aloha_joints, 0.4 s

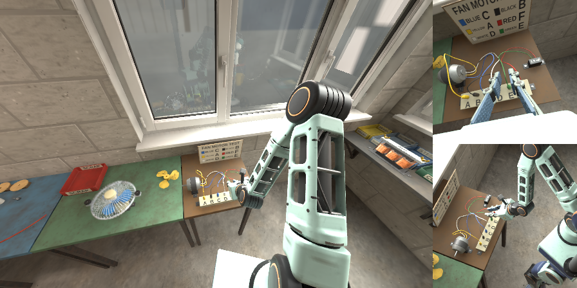R joints 3 49 20 145 4 -55 -23, 441 150 885, 63 26 -73, 40 -92 2, 22. Torso joints 440. Base. Camera 1 151 1582, 72 14 -68, 19 -98 0
[0.060, 0.859, 0.356, 2.537, 0.068, -0.955, -0.400, 0.16, 0.440, 0.000, 0.000, 0.000]

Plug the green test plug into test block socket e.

[-0.004, 0.530, 0.342, 2.478, 0.295, -0.355, -0.452, 0.16, 0.440, 0.000, 0.000, 0.000]
